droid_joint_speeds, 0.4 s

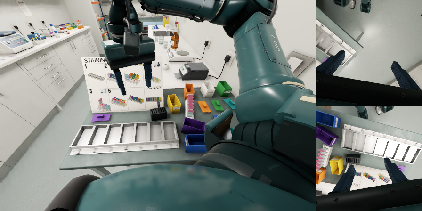R joints 123 42 -92 114 -59 98 -102, 353 -142 289, 0 0 -100, 7 100 0, 69. L joints -24 129 48 119 129 -86 52, 346 233 282, 0 0 -100, 0 100 0, 110. Torso joints 449. Base. Head -34 45. Camera 97 -46 470, 59 -40 -70, -57 -82 0

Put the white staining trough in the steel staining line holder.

[-0.13, 0.70, -0.09, 0.15, -0.29, 0.13, -0.33, 0.40, 0.00, 0.00, 0.00, 0.00, 0.00, 0.00, 0.00, 0.00, -0.002, 0.000, 0.000, 0.000, 0.00, 0.00]
